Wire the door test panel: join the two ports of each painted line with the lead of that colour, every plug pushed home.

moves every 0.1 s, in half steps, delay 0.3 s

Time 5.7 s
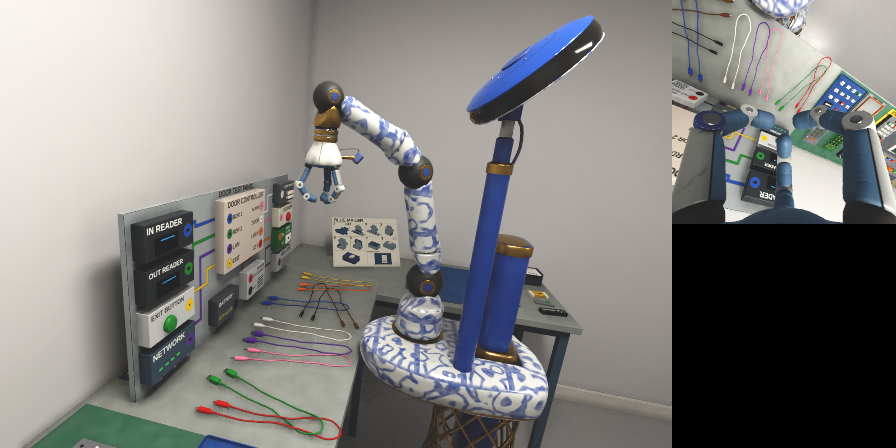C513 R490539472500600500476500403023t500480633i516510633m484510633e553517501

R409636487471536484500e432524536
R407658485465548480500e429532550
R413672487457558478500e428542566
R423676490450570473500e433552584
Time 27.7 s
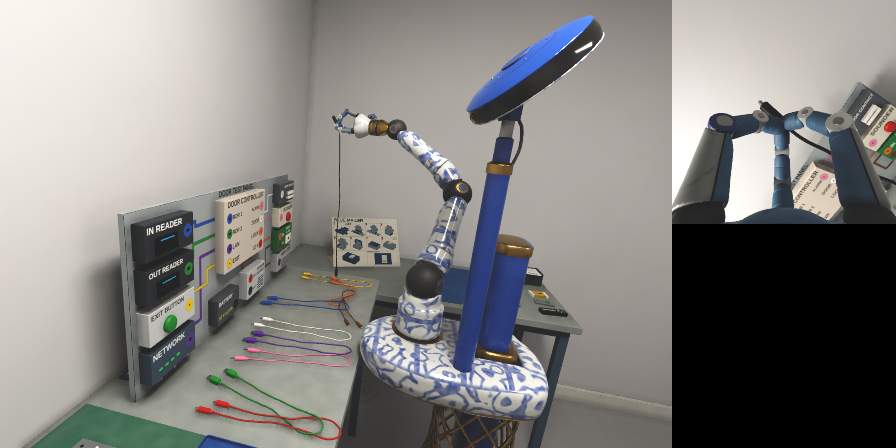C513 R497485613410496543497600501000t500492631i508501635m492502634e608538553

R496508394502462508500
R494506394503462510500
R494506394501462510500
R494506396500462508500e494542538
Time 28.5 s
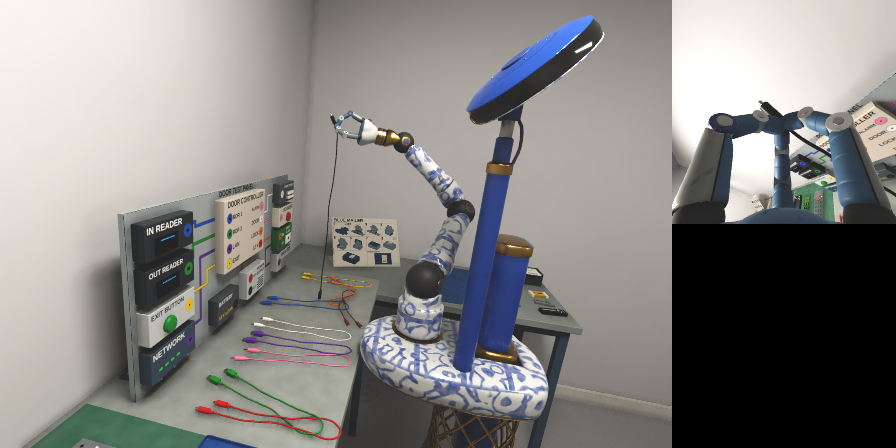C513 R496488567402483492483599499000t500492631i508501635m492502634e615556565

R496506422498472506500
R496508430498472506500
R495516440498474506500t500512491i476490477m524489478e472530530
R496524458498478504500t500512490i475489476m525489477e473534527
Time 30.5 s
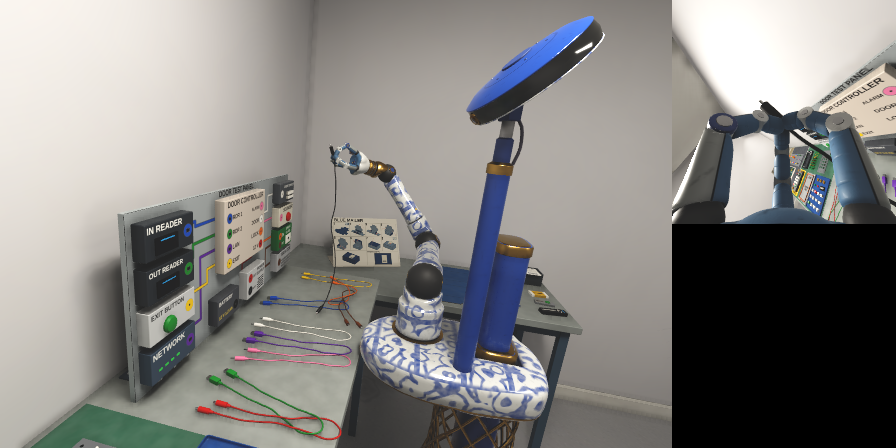C513 R497516586411480459482598491000t500492631i508501635m492502635e596593586

R500588564509514477500
R496608528507514478500
R490616495507514478500
R484616471507514476500e561530479
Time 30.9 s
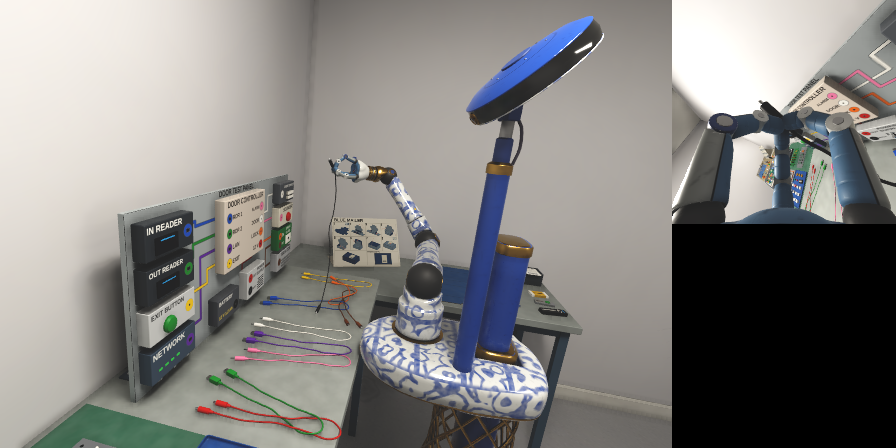C513 R498532605406496467496600499000t500492631i508501635m492502635e597593585

R479612451507514476500
R479606439505514476500
R476600431505514476500
R474596427505514476500
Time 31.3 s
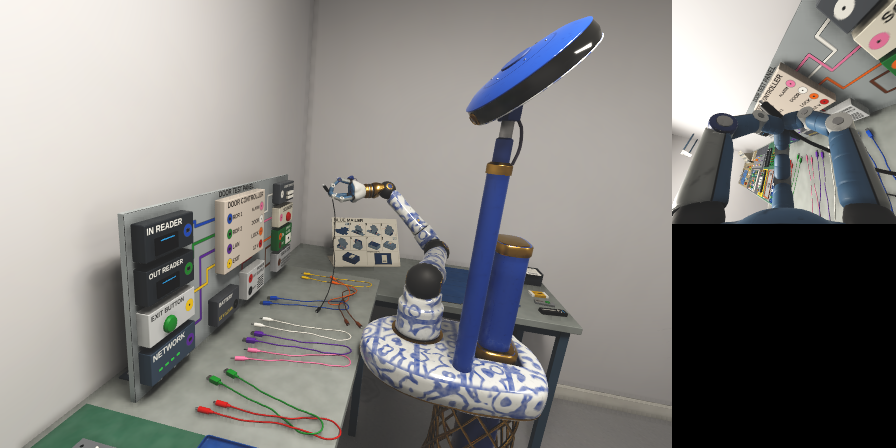C513 R495557601403513478512599503000t500492631i508501635m492502635e609601581

R472592423505512476500
R470590420503512476500
R467588418503514476500
R465584416503514478500
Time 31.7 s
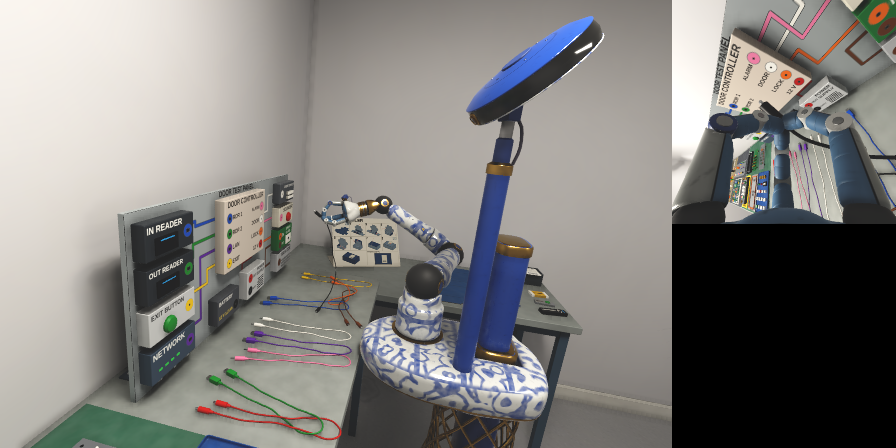C513 R490577588405527488527596504000t500492631i508501635m492502635e618599577

R461582416501514478500e466338470
R461584414501514476500e433350478
R459584412499512474500e409422515
R455582412499512476500e387492552
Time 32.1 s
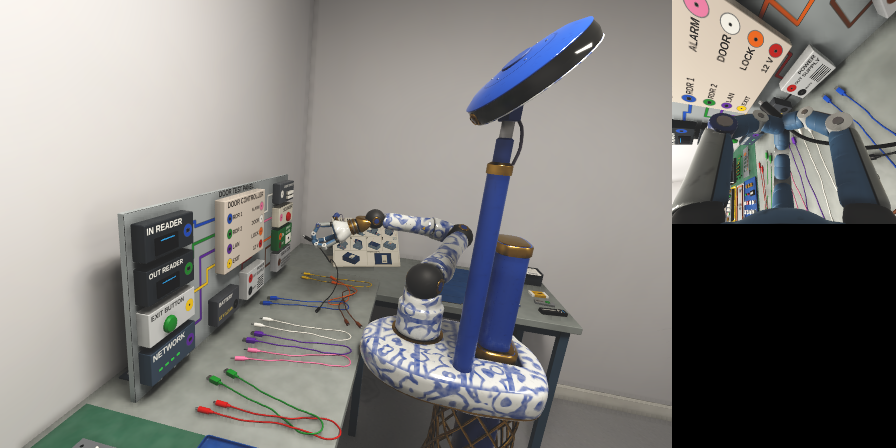C513 R481599568411545499545589501000t500492631i508501635m492502635e619570570

R451580417499514478500e363514560
R447578417499516476500e340512549
R442580421497516476500
R436582425497514476500
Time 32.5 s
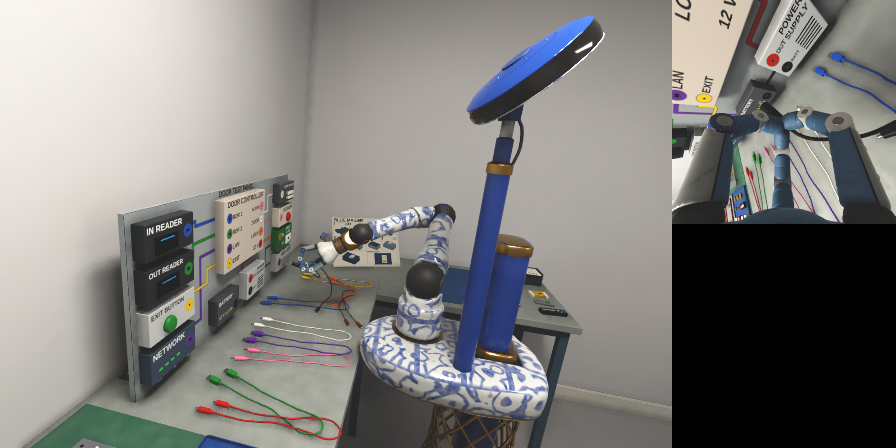C513 R472618549420560506559580495000t500492631i509501635m492502635e595562578

R428580436497514476500
R421574446497514478500
R416560469497510482500e370532471
R417542491497506488500e408534475
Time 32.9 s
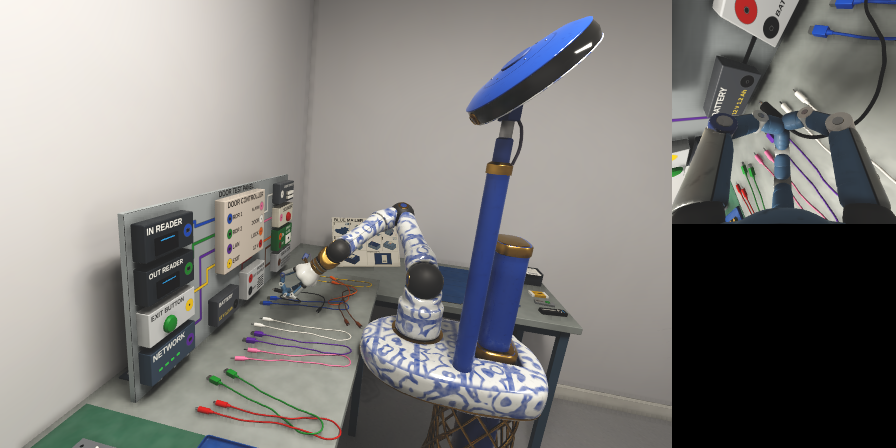C513 R459636534432572513571569486000t500492631i509501635m492502635e557565580

R438522503498504494500e447522483
R462508504e473510489
R482500505500500500500e490506497
Rt500513490i475490476m524489477
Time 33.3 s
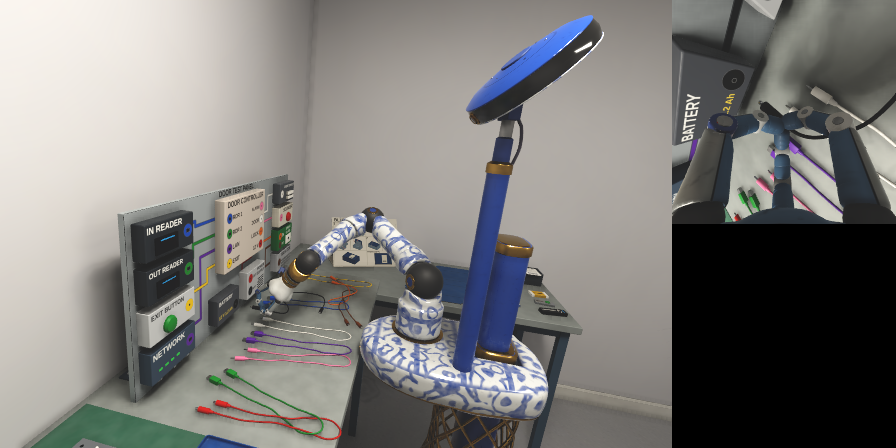C513 R443646530441579515577561481000t500492631i509501635m492502635e535571575

Rt500510493i479492482m520491483
hold
hold
hold
hold
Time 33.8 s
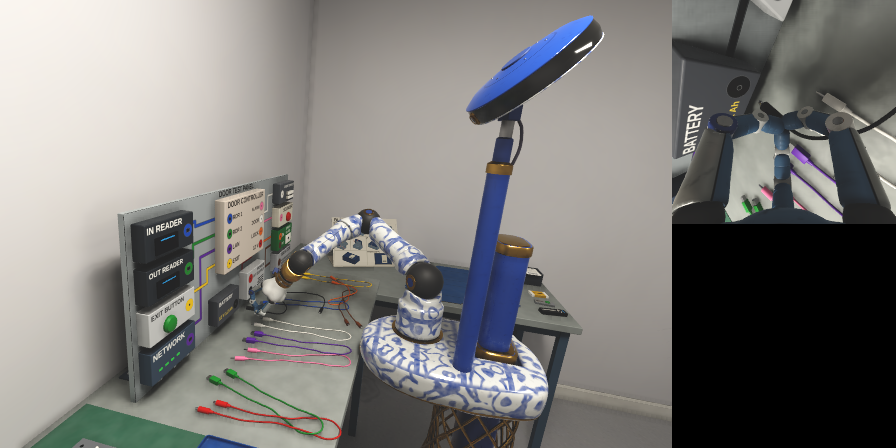C513 R440646531441579515577561481000t500492632i509501635m492502635e534572574

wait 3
R494496500
R486492503
R480490505500502500500
R478490505500504500500
R480490505
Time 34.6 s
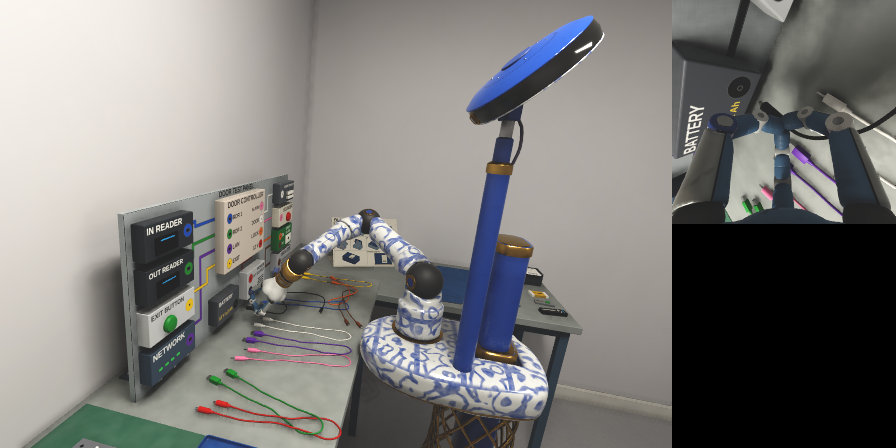C513 R439645531441579515577561481000t500492632i509501635m492502635e534571574

R482492503500502500500
R486496503
R490500501
R492502500
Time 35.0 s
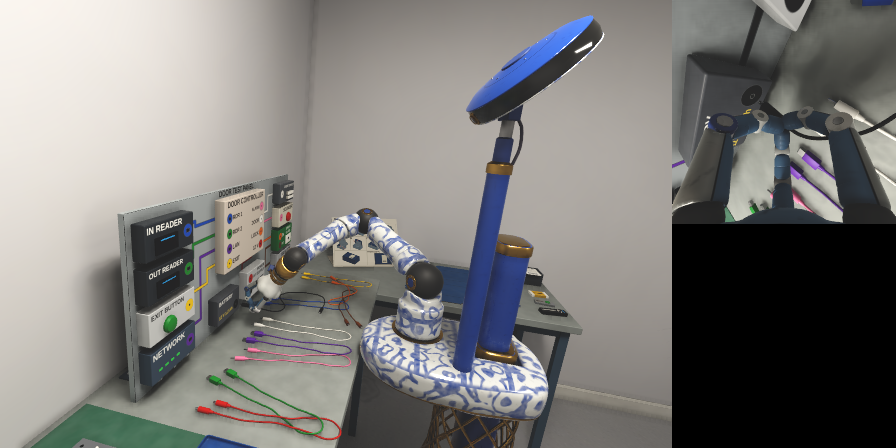C513 R435643532441579516576561479000t500492632i509501635m492502635e531571572

R492504498
R492506496
R492506496
R492500500
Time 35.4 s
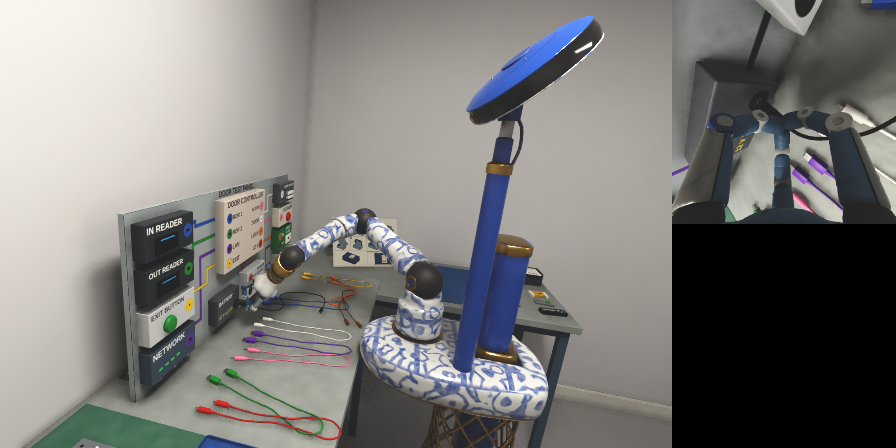C513 R433644533441579516576561479000t500492632i509501635m492502635e530571571

R492496504t500510492i478491480m522490481
Rt500512491i476490478m523489479
Rt500513489i474489475m525488476
Rt500514489i473488474m526487475
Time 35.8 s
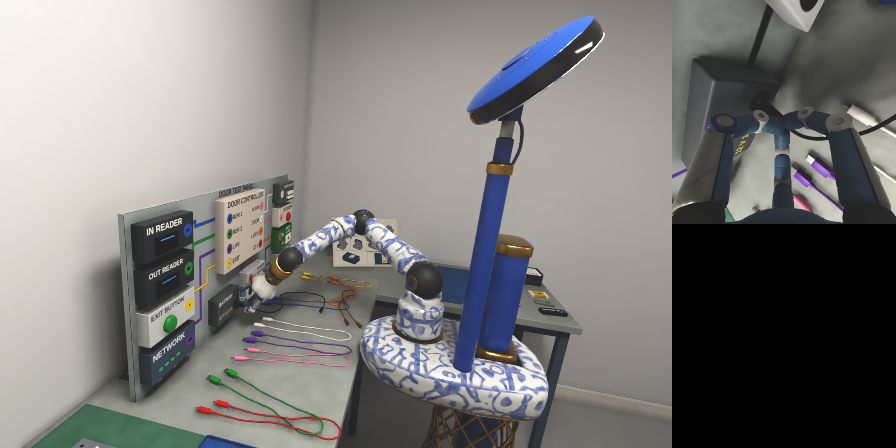C513 R431644532441579516576561479000t500492632i509501635m492502635e529572571

hold
R494500502
R490498503t500514488m526487474
R486496505
R482496505
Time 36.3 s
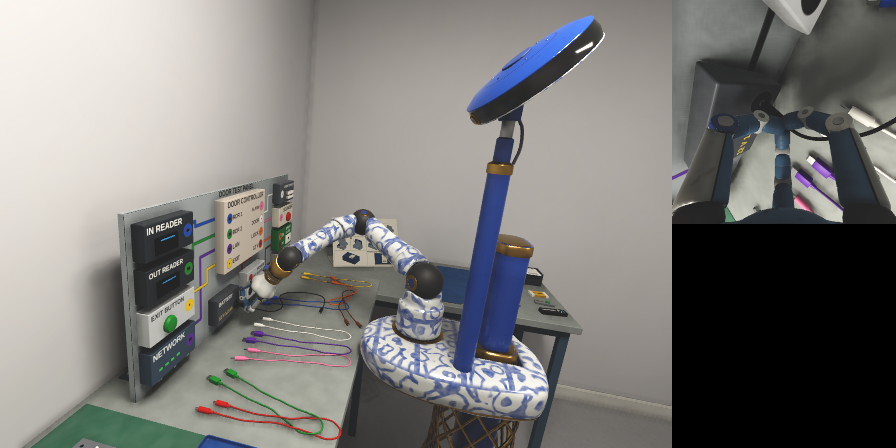C513 R431644532441579516576561479000t500493632i509502636m492502635e529572571

R478496507500500500500
R480498505
R476498505
R478500505i472486473m526485474
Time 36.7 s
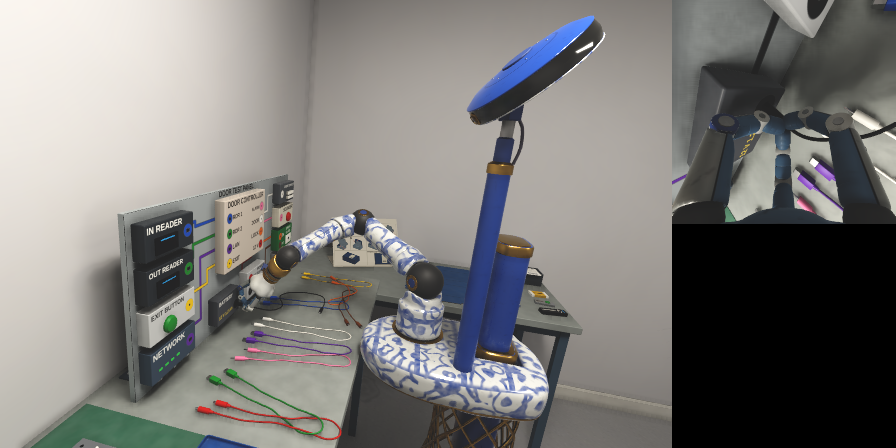C513 R430644533442580516577560478000t500494631i509503636m492504635e528572570

R480502503t500512489
R482500505
R484498505
R484496507i472485472
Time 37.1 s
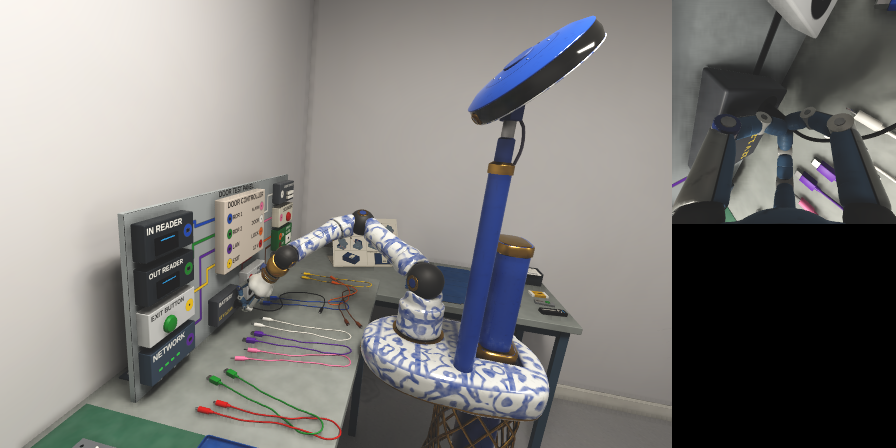C513 R429644533442580516577560478000t500495631i509504636m493506635e527572570

hold
hold
R492496502t500509491i474486475m523485477e500506502
R500496500500500500500t500500496i486493486m511492487
R504492498t500489500i502502494m496501495
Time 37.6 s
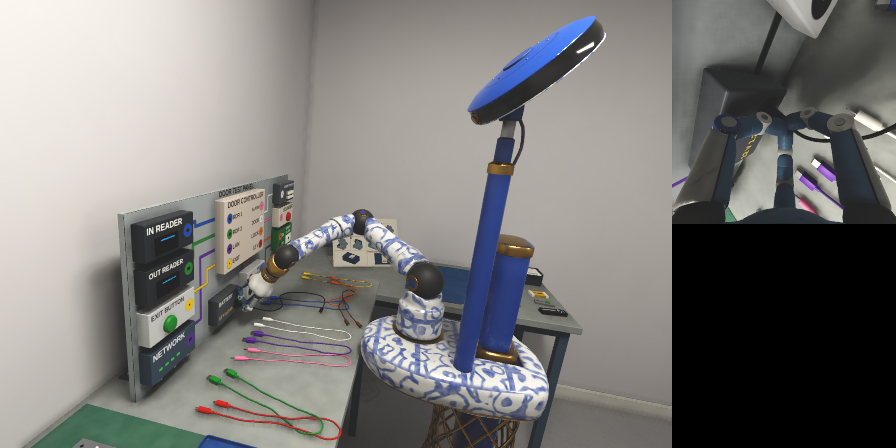C513 R429644533442580516577560478000t500496631i509504636m493506635e527572570

R506486498t500486502i508507497m490505498
R516474495i509508498m490506499
R532464492500496500500t500494502
R562464495500486500500t500498500i503502500m497502500e559472523
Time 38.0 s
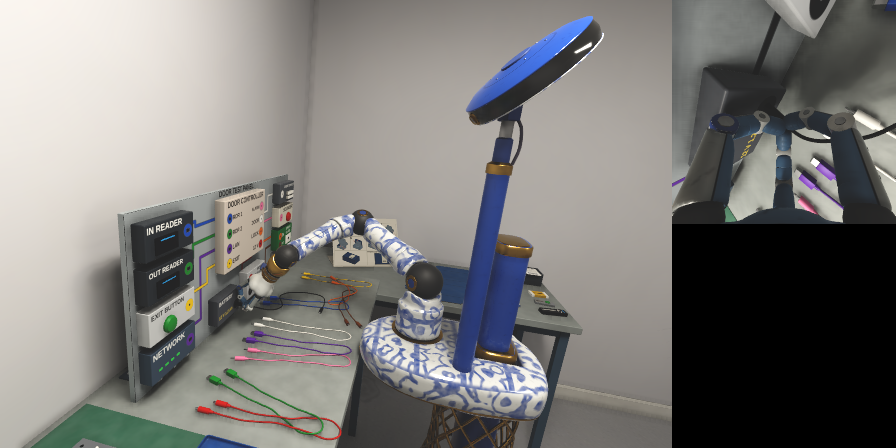C513 R429643533442580516577560478005t500490630i510504633m491505632e528571571

R592468499500472498500e594474539
R611470514498456498500e631482547
R618474526498446496500e655496546
R614478540498440496500e662518539
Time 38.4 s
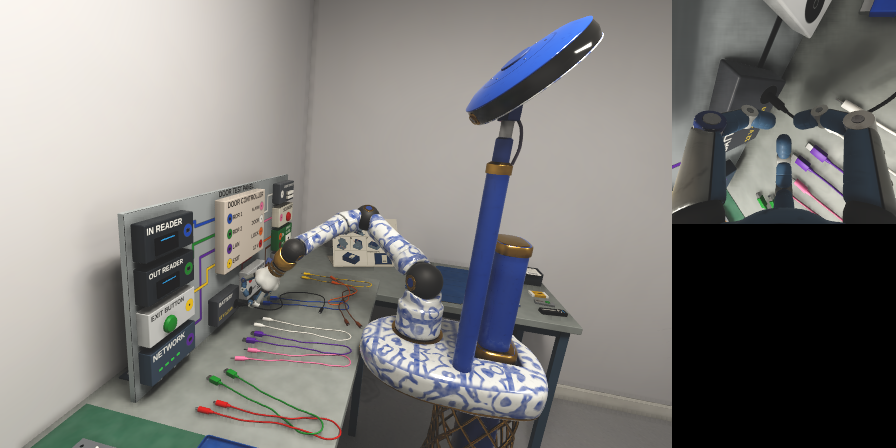C513 R439636531441580512578560484024t500481633i518510632m483510632e541565575

R609480548500438496500e656548533
R601486555500438496500e636576527
R597490557500436496500e611594518
R591494559500434496500
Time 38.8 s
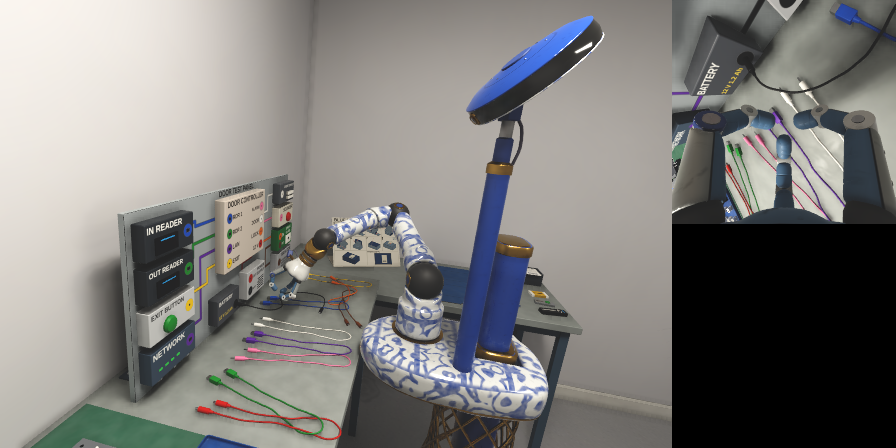C513 R464631537443581489580558516024t500481632i517510632m483510632e574569583

R590500563500434498500
R588510569500434498500
R584518577500436496500
R573534584502438496500
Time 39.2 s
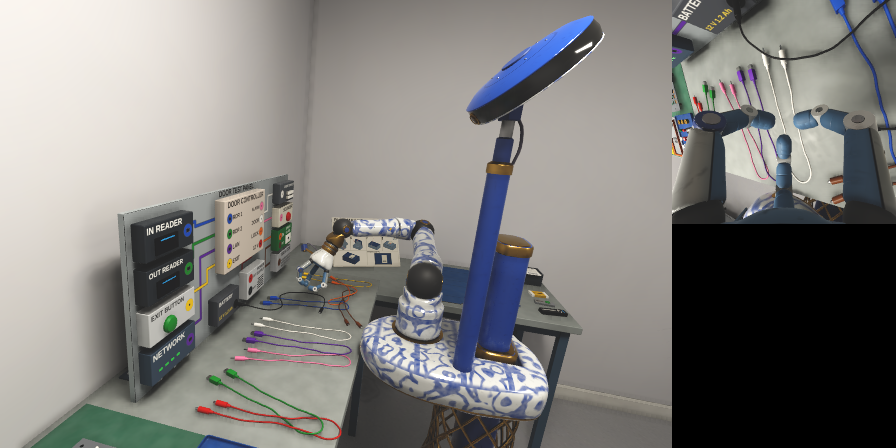C513 R485629549455583466565556552024t500481633i517510632m483510632e594587586

R555548587502440498500
R516556575502448498500
R477556557504460496500e423526516
R464542534504478496500
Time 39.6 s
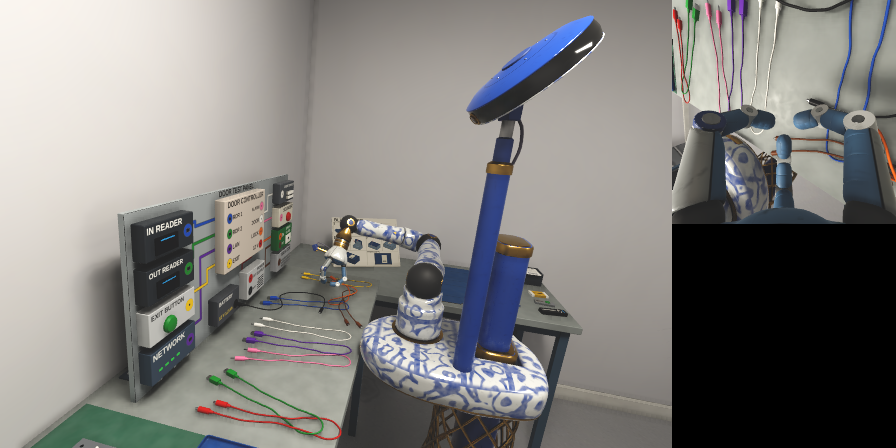C513 R502634566476584451536554576024t500481633i517510632m483510632e596598586

R471524516502492498500
R486510507
R494504502
hold
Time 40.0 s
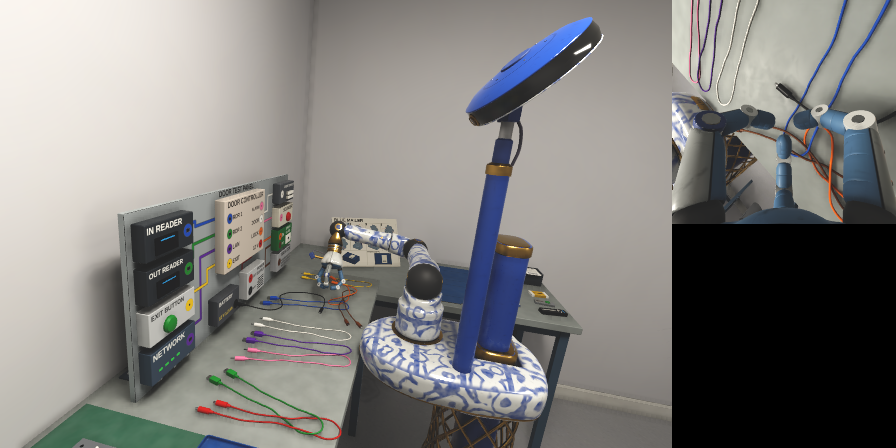C513 R500643576489584448518554583024t500481633i517510632m483510632e585601588

hold
R499512490
R499524478
R498536466500502500500
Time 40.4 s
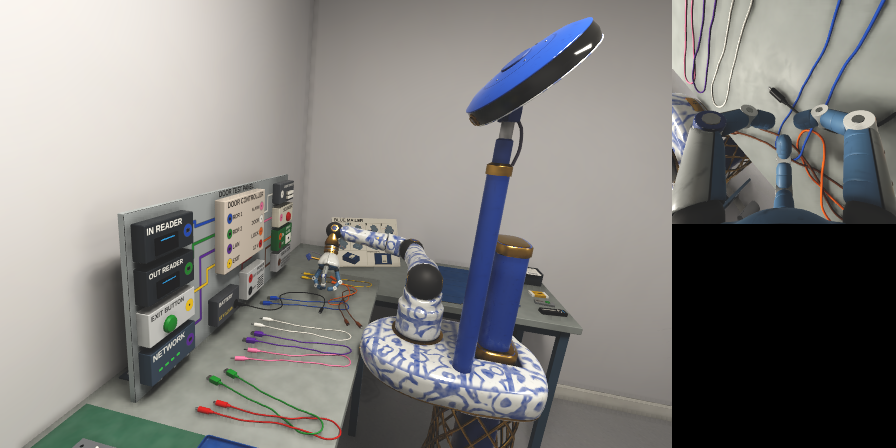C513 R498645577489585448517553583024t500481633i517510632m483510632e582602588

R498546460
R496546466502502500500
R497540478
R499528490
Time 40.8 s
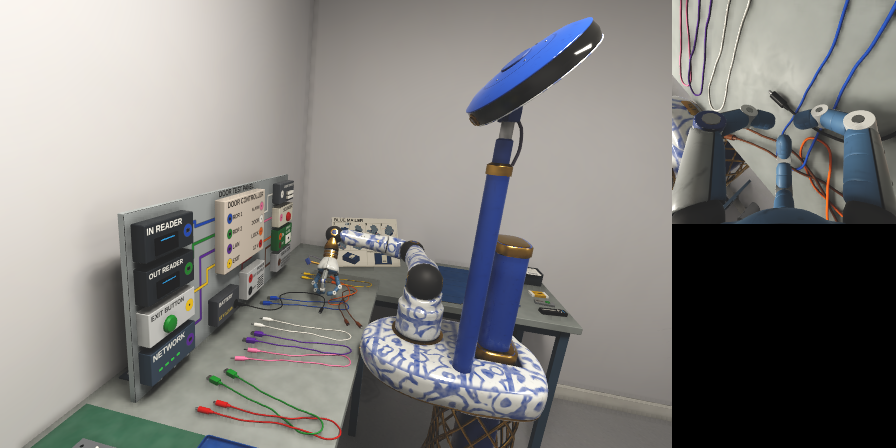C513 R498651572489585448518553583024t500481633i517510632m483510632e584605588

R500518496
hold
R500502500
hold
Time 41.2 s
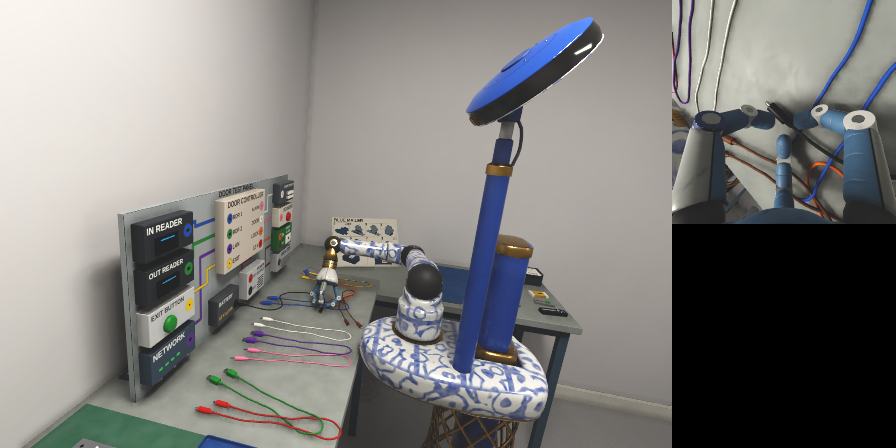C513 R497658568489585449518552583024t500481633i517510632m483510632e585608588

hold
R500500500
R500502500498502500500
hold
R500502500
R500504500i499500500
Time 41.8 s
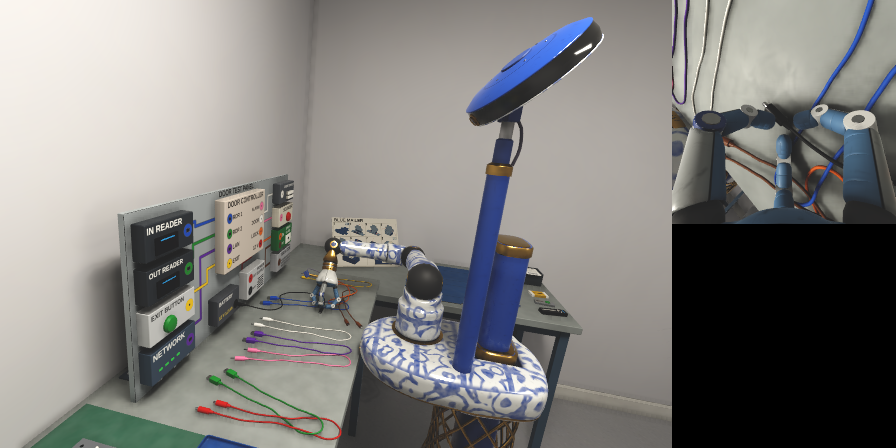C513 R497659568489585449518552583024t500481633i517510632m483510632e585609588

Rm500500501
Ri499500501
hold
Rm501501501
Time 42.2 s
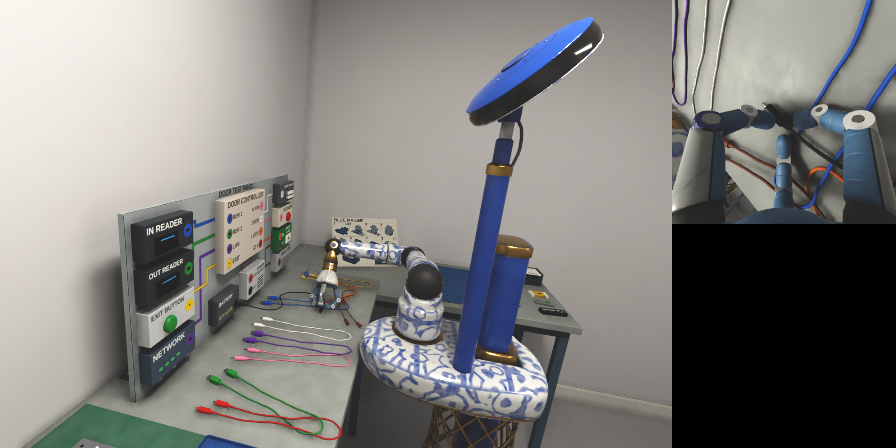C513 R497660568488585448519553583023t500480633i517509633m483509633e585609588

R500504498
hold
R500502498i499501500
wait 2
R498504500i498501500
R496506502t500503500i496499500m504499500
Rt500505500i495498500m505498500
hold
Rt500504500i495498500m502501499
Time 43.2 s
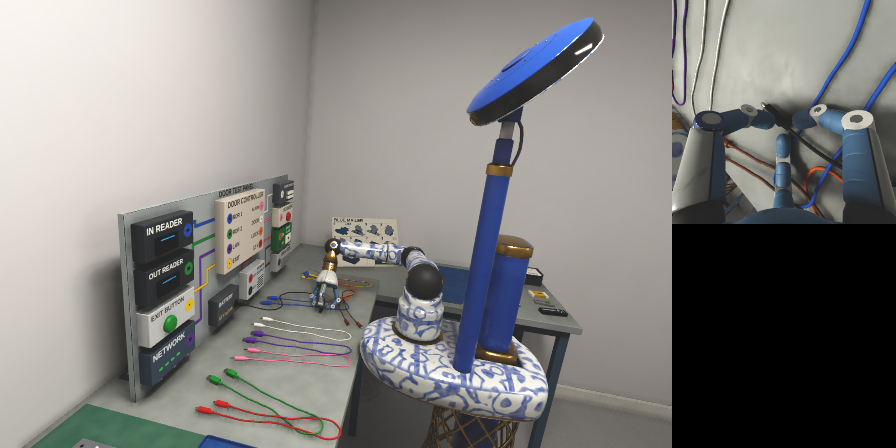C513 R497660568488585448519553583022t500481633i516508632m482508633e584609588

Rt500504500i494498499
Rt500504500
Rt500499500i494498499m502502499
Ri495498500
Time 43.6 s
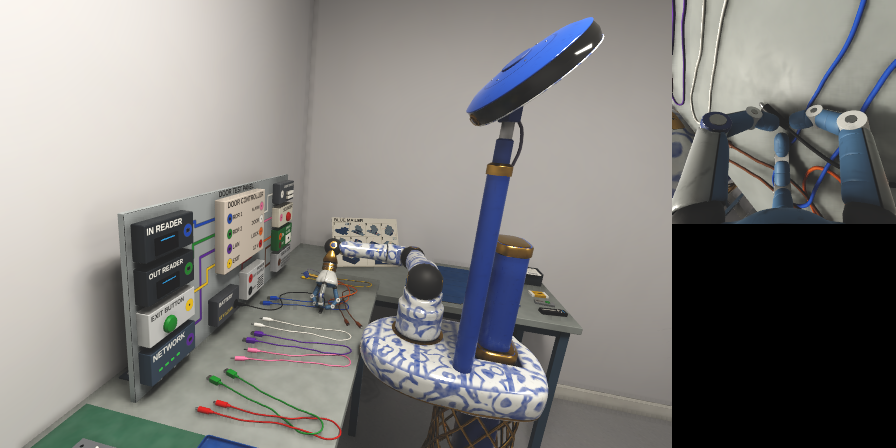C513 R497660568488585448519553583015t500486632i513506633m482507634e584609588

Ri496498500
Ri495498500
hold
Ri495498499
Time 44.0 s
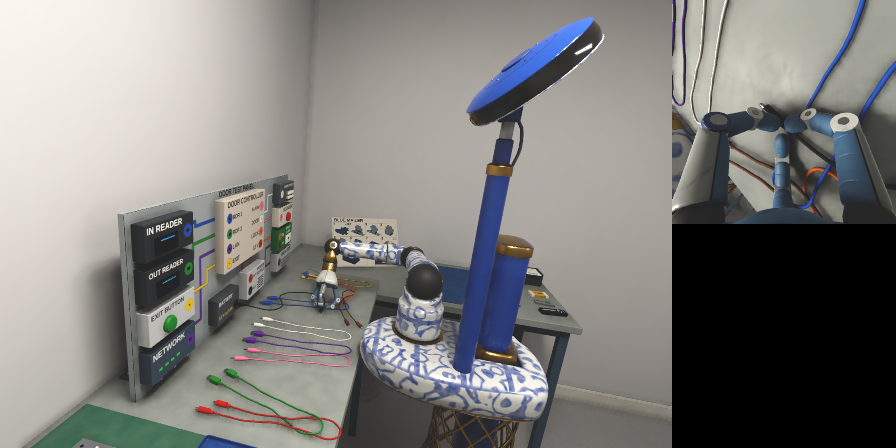C513 R497660568488585448519553583012t500486632i508504633m483507633e584609588

Ri495497499
Rt500503499i496498497m505500498
Rt500504498i496498496m506499497
R498498498t500504498i497498496m507499497
